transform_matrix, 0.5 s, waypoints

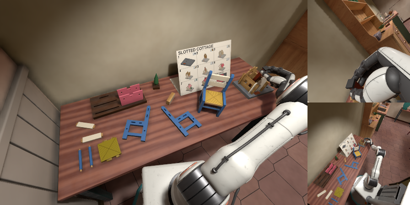R 613 -601 199, 96 22 -18, 25 -96 13, 14, tips 22 47 177, 34 81 178, 9 83 178, -14 61 79, -31 59 72. Base. Camera 17 146 727, 63 -6 -78, -10 -99 0
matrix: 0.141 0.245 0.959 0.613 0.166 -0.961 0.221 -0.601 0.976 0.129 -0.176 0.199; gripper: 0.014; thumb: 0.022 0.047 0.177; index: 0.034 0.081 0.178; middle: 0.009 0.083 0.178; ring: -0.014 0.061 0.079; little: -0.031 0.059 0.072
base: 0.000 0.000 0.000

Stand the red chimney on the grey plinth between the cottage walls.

matrix: 0.132 0.251 0.959 0.612 0.165 -0.960 0.228 -0.600 0.977 0.128 -0.168 0.189; gripper: 0.000; thumb: 0.026 0.085 0.162; index: 0.031 0.066 0.172; middle: 0.008 0.064 0.168; little: -0.030 0.059 0.073
